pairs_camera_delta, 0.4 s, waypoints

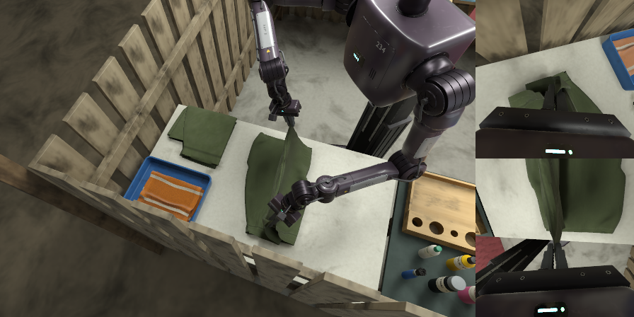R 218 -145 1191, 39 52 76, -85 -12 51, 4. L 124 241 1094, -44 62 65, -67 -71 22, 2. Base. Camera 1211, -9 -45 -89

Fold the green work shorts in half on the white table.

R: position x=-23 y=+2 z=+33 rotation rx=+0.2 ry=-0.4 rz=+0.1 grip=+2 | L: position x=-16 y=+2 z=+21 rotation rx=+7.2 ry=-4.2 rz=-8.8 grip=-2 | base forward=+0 left=+0 turn_left=+0.0
